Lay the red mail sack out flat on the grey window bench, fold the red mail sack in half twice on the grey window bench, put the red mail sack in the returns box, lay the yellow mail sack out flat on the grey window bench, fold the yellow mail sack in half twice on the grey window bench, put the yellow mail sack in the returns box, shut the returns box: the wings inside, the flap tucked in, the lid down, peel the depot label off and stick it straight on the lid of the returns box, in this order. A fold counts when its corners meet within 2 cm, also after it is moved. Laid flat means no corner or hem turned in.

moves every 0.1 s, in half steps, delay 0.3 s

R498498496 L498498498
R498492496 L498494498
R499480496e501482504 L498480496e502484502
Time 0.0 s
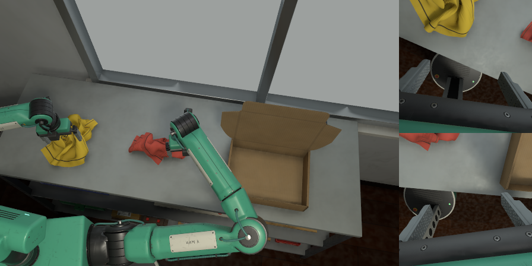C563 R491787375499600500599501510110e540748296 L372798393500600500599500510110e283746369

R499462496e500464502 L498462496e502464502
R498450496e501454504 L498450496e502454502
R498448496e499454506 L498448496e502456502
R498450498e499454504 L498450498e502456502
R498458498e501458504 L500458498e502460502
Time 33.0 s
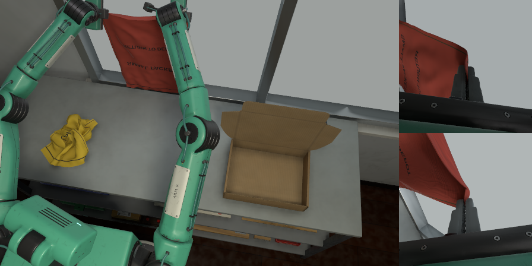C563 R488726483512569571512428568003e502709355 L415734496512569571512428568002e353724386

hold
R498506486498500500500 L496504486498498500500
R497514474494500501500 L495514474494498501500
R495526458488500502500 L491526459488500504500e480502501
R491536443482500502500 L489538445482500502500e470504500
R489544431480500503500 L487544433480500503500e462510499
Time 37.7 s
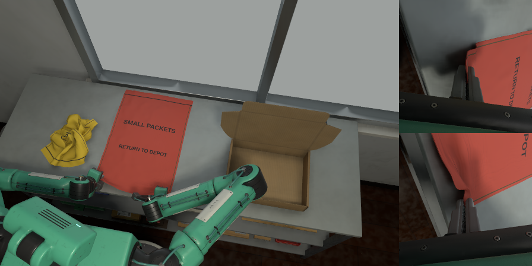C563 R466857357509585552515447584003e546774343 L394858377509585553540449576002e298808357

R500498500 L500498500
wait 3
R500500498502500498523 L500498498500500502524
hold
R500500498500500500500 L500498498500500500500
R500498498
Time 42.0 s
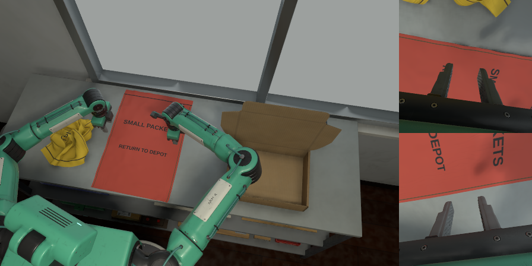C563 R478839417500600500518500598040e539755350 L399839432500600499519501598040e322793380

hold
R499514496500502500500 L502514498e504500501
R499532492 L501532496
R498554488500502500500 L499554494
R498572486500502500504 L499572492502502500504
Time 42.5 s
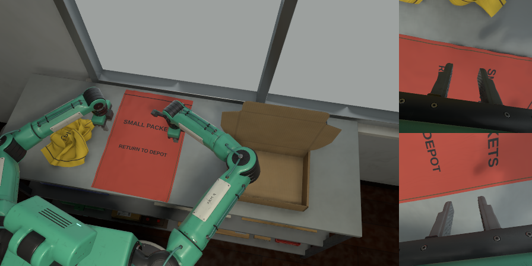C563 R478840417500600500519500598040e539756351 L400840432500600500519500598040e323793380

R498574488500502500500e485538510 L497574492
R501564492502502500500 L497564494
R501542496 L500542498
R499524496 L500524498
R500510498 L500508498
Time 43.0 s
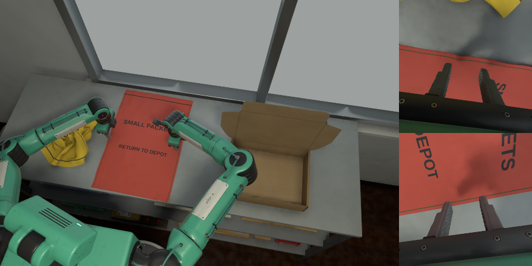C563 R478858415500600500521500598044e537765351 L399858431500600500520500598044e323800377

hold
hold
hold
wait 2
R500496498
hold
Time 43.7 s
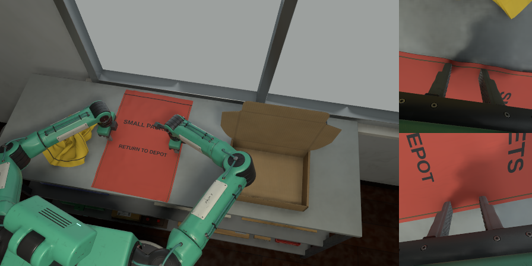C563 R478861414500600501521500598044e537767352 L399861431500600500520500598044e324802377

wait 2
R500500498 L500500498
R500504498 L500504498
R498506498 L500508498
R500508498 L500508498
R500508498 L500508498
R500508498
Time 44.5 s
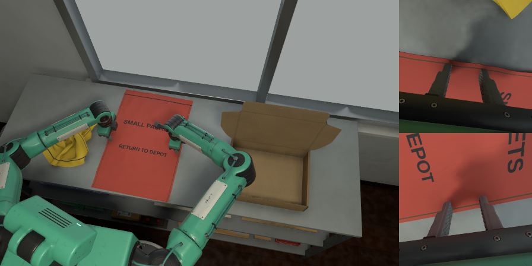C563 R478862414500600501521500598044e536767352 L399862431500600500520500598044e324802377

R500506498
hold
hold
R500506498498500500500 L500510498500500500500
L500508498
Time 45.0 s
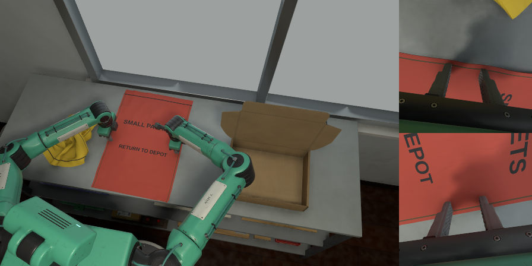C563 R478863414500600500521500598044e536768352 L399862431500600500520500598044e324802377

R500508498498500500491 L500508498498500500490
L498508498
R502506498500500500490 L496508499500500500490
R504508498500500500491
R504508498500500500490 L496508497500500500490
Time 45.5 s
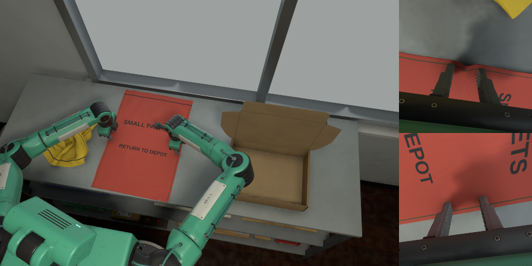C563 R478863414500600499521501598035e535769352 L399862431500600499520501598034e325802377

R506508497500500500491 L494508499
R505508495500500500490 L494508499500500502493
R505508495500502500492
R503508496500502500493 L496508499500500500495
R504508498 L494508499498500500495
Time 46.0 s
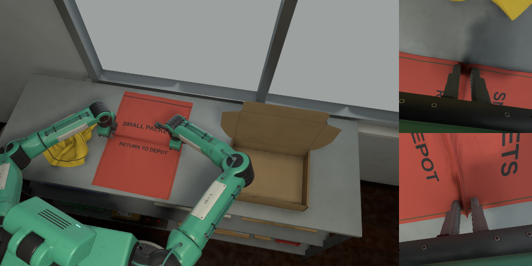C563 R479863414500600499520501598014e536769352 L399862431500600500520500598010e324802377

R504508498498500500495
L496510499
hold
hold
R503492496 L496494499
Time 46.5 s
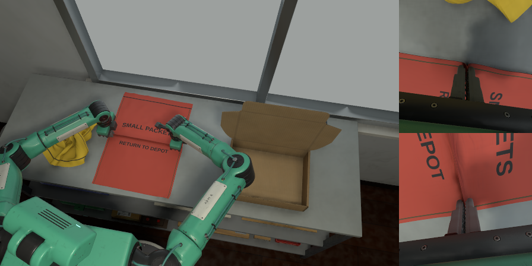C563 R479863414499600499521502598003e536769352 L398862431500600499520501598003e324802376

R501472496 L496474499
R500438498 L500440498
R499412496502498498500 L499412496502500500500
R499396494e511446494 L499396494
R497394494e507444495 L499394496e501454520
R498394498e505448493 L502392498e505450522
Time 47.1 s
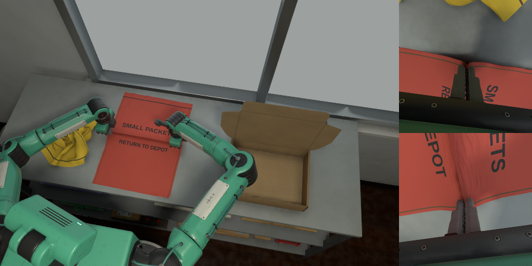C563 R479852414500600499521501598003e539763350 L398851432500600500520500598003e322798378

R500394498e507452491 L502392500
R500392498500500500500e501450494 L502392498
R498394496 L502394498500502502500e509440521
R498402488500504500500 L508400499502506502500e505416522
R501410480500510500500 L517410506502512500500e513416521
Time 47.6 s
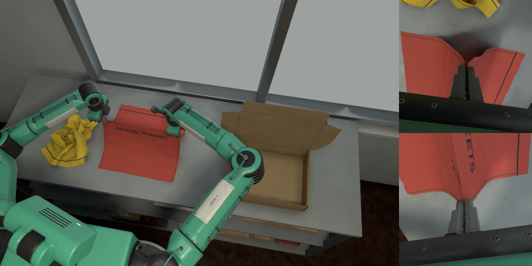C563 R479823414500600500521500598003e542747347 L399822432500600500520500598003e322786382

R505432461500522500500 L532432516504522499500e533442520
R509454444500532500500 L548452524504532501500e551464520
R511468432500538502500 L558468531506538501500e563476520
R511474426498542502500 L565474534508542501500e569474519
R509480426498544500500 L569480531508544501500
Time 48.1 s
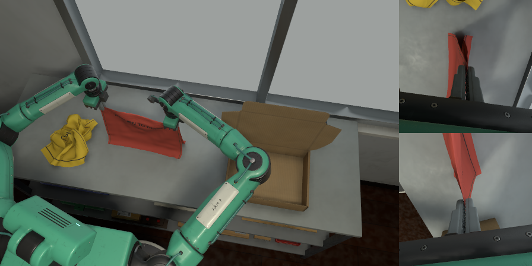C563 R480802407501600500535499594003e546737341 L405802435499600503536498593003e327768388

R505484431498544500500 L572482527508544501500
R500490436498544502500 L579490522508542503500
R494494438498544502500 L585494517510542503500
R492496441498544500500 L591496514510544503500
R491496443500544500500e510488481 L591496514508544503500
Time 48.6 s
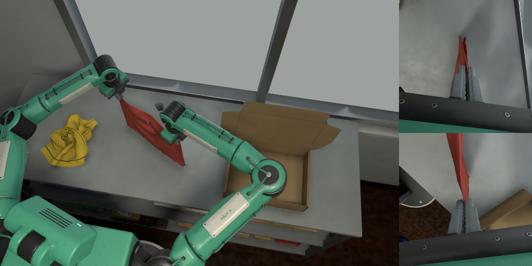C563 R482797388500600500570500572003e555734330 L425797444500600509570493571003e347762392

R489496445500544500500 L590496512508544503500
R485498449500544498500 L588496507510544503500
R480498458499544496500 L589498501510544501500e579486486
R476498467499544492500 L590498496510544499500e574488482
R472498473501542490500 L588498493512542496500e570492483
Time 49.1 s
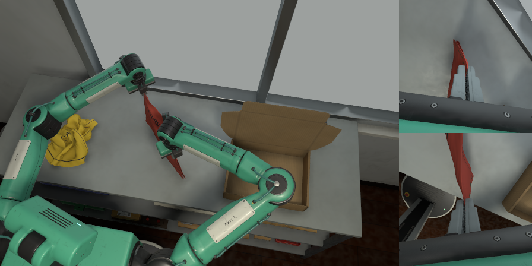C563 R480796373501600501593499537003e558731324 L450796448502599516593492536003e370759391

R471498476501542490500 L585500489511542494500
R471498478501540490500 L581498487509542495500
R473498479501536492500e471476524 L575498488508538497500
R480500484499528494500 L557498491508528497500
R487500490499518496500 L537496493506518497500
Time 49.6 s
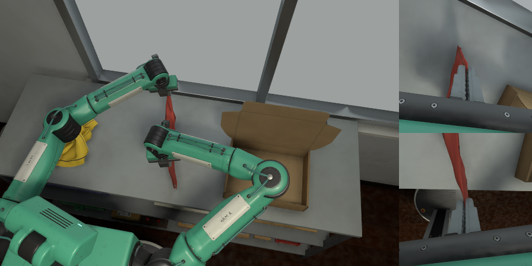C563 R474796366511599499599489499003e551725330 L475796446513597522599488495003e389756386

R493498495500508498500 L516498496
R496498497 L502498498502502500500
R498498496500502500500
hold
R498498498
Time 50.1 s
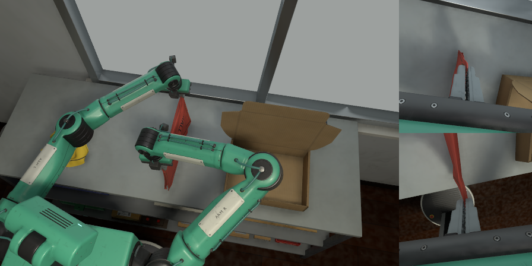C563 R471797364514599497598486484003e548722333 L485796445517596523597487480003e397756383

hold
hold
R496498499 L494498497
R494498497
L494496497
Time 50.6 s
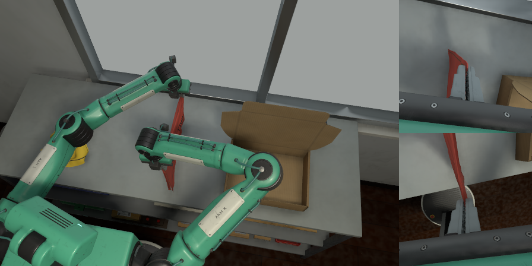C563 R471797364514599497598486483003e548722333 L485796445517596523597488480003e396756383

hold
hold
hold
R488508500499500496500 L486506500499502496500
R474518503499500492500 L474518501497502492500
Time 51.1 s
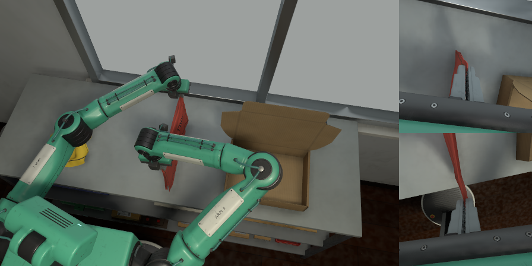C563 R470797364514599497598486483003e548722333 L484796445517596523597487480003e396756383

R453532508498500488500 L452532506496504486500
R437546510498500484500 L437544510496504482500
R425554512497500480500e396508582 L427554512495504480500
R423558512497502480500e385514577 L427556510495506480500e407556514
R425562510498502484500e390526569 L427558510494506485500e416554505
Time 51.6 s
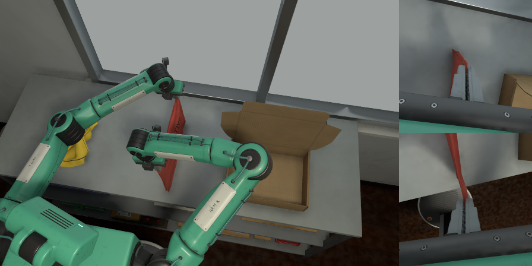C563 R462804366522597496596477484003e535722345 L475803446526594521595479478003e381764388

R429564509498500488500 L429562509494504489500e425552498
R431566509499498492500 L429566509495502491500
R429568509501500496500 L427568510
R429568509501500496500 L429568509498500496500
R429568509499500496500 L429568509496502497500
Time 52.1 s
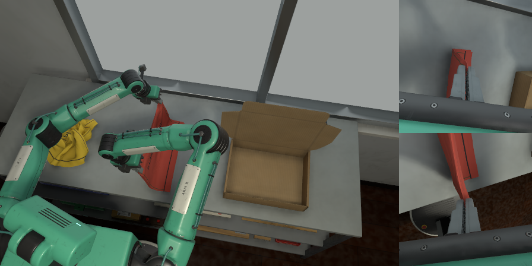C563 R442821369536593494592463485003e505730363 L456821450539591515590465476003e357779390

R429568511499500496500 L429568511495502495500
R431570511499500496500e411556516 L429570511496500497500
R431568511501500496500 L431570509498500496500e462532485
R431566511501500496500 L431566509498500496500e464528485
R435564509 L433564509498500496500
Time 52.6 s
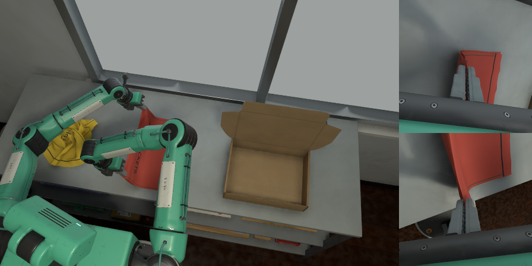C563 R422841373540591493590459485003e481745370 L436840453543590511589460477003e342791386

R442558507500500498500e455604498 L441558508498502496500e487518492
R459544507500500498500e479602495 L458542505498502498500e490520487
R476530503e481562494 L476526503e499520492
R490512499e487524496 L490512497e502510498
hold
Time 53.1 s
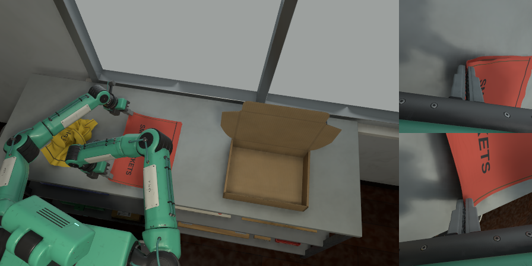C563 R405857376543590492588456484003e465766370 L419856456546588508587457477003e333797382

hold
hold
hold
hold
R504498498
R506498497 L506496497
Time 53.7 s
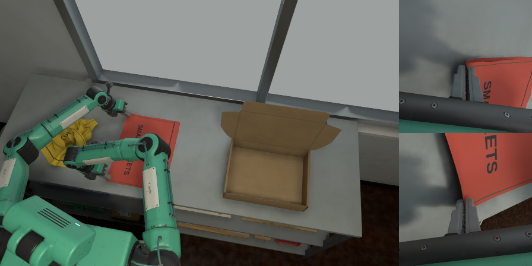C563 R403859376543590493589456484003e464769369 L418858456546588508587457477003e333798381

R506498499
R504498499500500498500
hold
hold
R501498496500500500520 L502498498500500500519
hold
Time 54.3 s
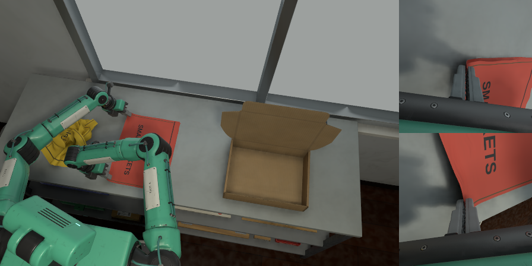C563 R404859376544590493588456485003e464769369 L418858456546588508587457477003e333798381

L502498498
hold
hold
R498490498500500502500 L498490498
R496480499501498504504 L494480499500498502504
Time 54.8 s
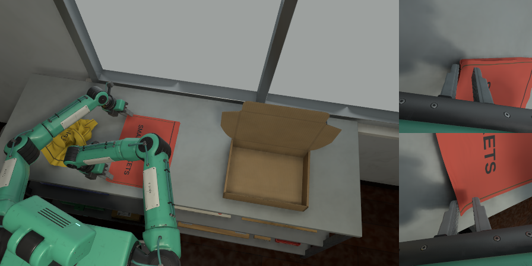C563 R404859376544590492588455485023e464769369 L418858457546588508587457477022e333798381

R494464503501496506500 L490464499501500504500
R495450507501494508507 L486448498501504508508
R511442521500484514500 L490442499502514514500
R533444538499472520500 L496446497503526522500
R555448553497462525500e596462506 L504450498504536528500
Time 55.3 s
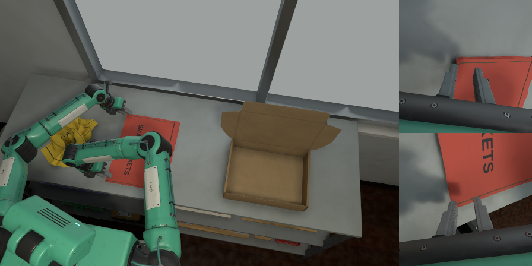C563 R403852377540591494590459487034e466765370 L416851457543590508588460476034e331795382

R569452564495454527500 L508452497504544532500
R571454567496452529500 L507454495504546534500
R574454569496450529500 L505454495504546534500
R576458571495450527500e608492476 L505458495504546530500
R578466571495450521500 L507466495503548526500
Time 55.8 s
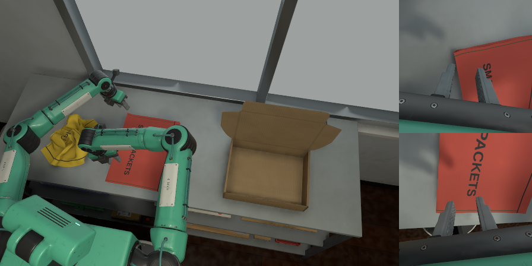C563 R417839392518598501596482522034e493756370 L416838457520598500582483445034e341782388

R580478574498448512500 L507478495504550518500e539472509
R585490582501448506500 L506488497503550508500
R590498585500448502500 L503498496501550504500
R590502585500448500500e517514494 L505502495500550502500
R589504583502448498500e508512497 L507502495502552500500
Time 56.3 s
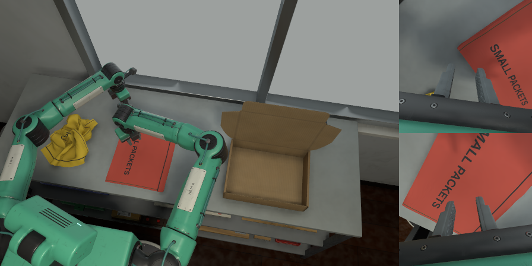C563 R439832413500600500576500565034e515756364 L417831456501600500550499414034e350774391

R589502583504448498500e498512502 L507502495502552498500
R587502581502450498500 L507504495500550500500
R583500578502452498500 L508502497500546500500
R564502560502462498500 L506500497500536500500
R544500541502474498500 L501500496500526500500
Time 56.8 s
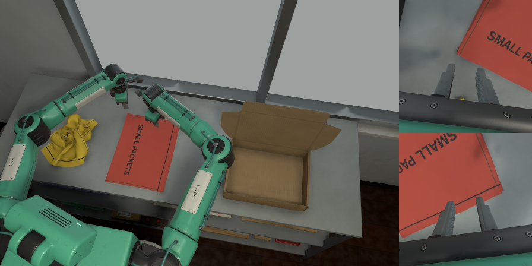C563 R463833436500600500537501593034e518759363 L419832456500600499504499400034e352773391

R521498519502484500500 L499498496500514500500
hold
hold
hold
hold
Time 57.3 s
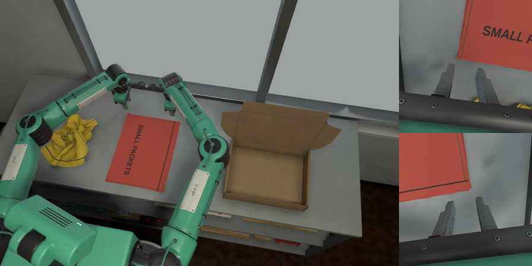C563 R474833447499600500516500599034e516762364 L420833456500600499483499401034e353774391

R498498498
R496498499 L498498496
hold
hold
hold
R499512496 L500512498
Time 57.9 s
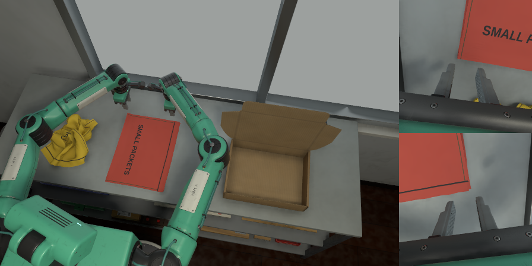C563 R473833447499600500516500599034e515762364 L420833456500600499483499401034e353774391

R500530498498502498500 L502530500500502500500
R498554500496502499500e467530508 L504554499498502500500
R498570500496502501503e463540511 L504572501496502501503
R500576498496502501500e465548507 L504578499496502501500
R499574496e463550509 L504572498
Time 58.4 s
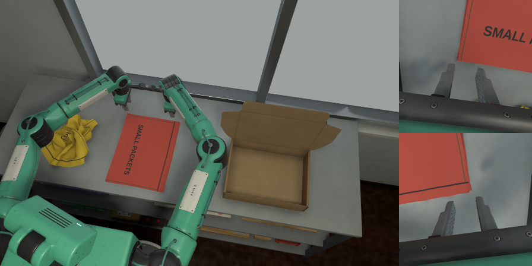C563 R473840447500600498517502598034e513765365 L420839456500600498483498402034e355777390

R499560496 L501558496
R499546496500500500500 L499546494500500502500
R499532494 L499532496
R499520496 L499522496
R500508498
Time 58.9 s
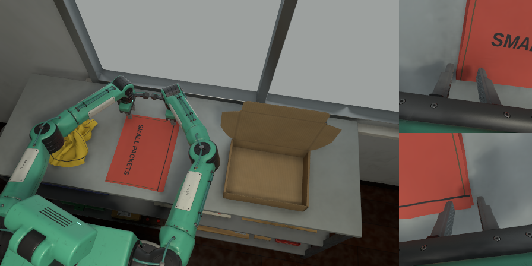C563 R473858447499600496518504598037e507776365 L421858456499600496482496402037e362785388

L499500496
hold
R499496496
hold
R499502496 L499500496
R499506496 L499504496
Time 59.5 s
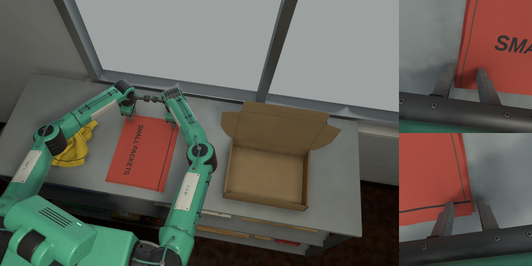C563 R473861447499600496518504598037e506778365 L421861456499600496482496402037e363787388

R499506496 L499508496
R499506496 L499508496
R499508496 L498506496
R499510496 L498508496
hold
hold
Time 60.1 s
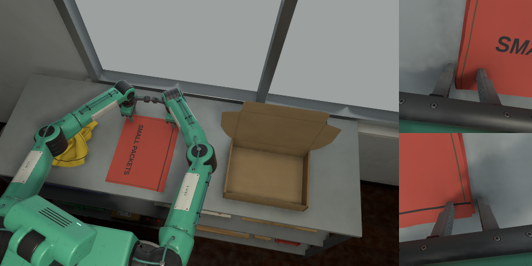C563 R473863447499600496518504598037e505779365 L421862456499600496482496402037e364788387

hold
R499508494500500500487 L499508494500500500487
R498508488 L496508488
R498508486502500500485 L494508485500500500490
R498508482 L494508483500500500490
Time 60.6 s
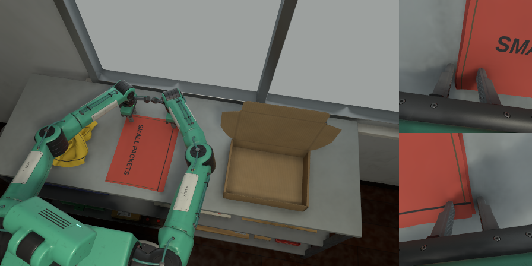C563 R473863447500600496518504598036e504779365 L421863456499600496482496402035e364788387

R499508480500500500493 L494510483500500500492
R499508480500500500493 L494508483500500500492
R500508486500500500495 L494510487
L495508491
L495508493498498502495
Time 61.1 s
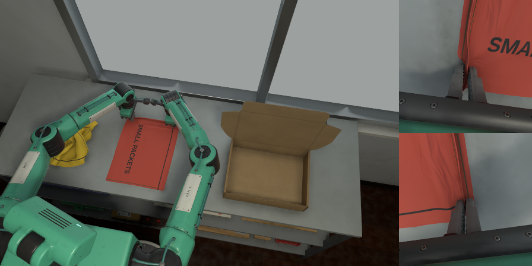C563 R472863443499600497518503598003e509778364 L421862453500600496481496402007e359789387

hold
L496510497500500500500
hold
hold
R502500498
